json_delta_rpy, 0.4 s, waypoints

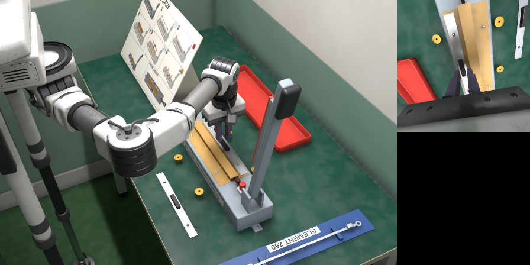R 661 -84 107, -1 0 -100, -99 -16 1, 17. Base. Camera 359 -1028 1055, 17 71 -69, 96 -27 -3

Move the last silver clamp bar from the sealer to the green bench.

{"arm": {"position": {"x": 2.1, "y": 0.7, "z": -27.3}, "rotation": {"roll": 0.1, "pitch": -0.4, "yaw": 0.0}}}
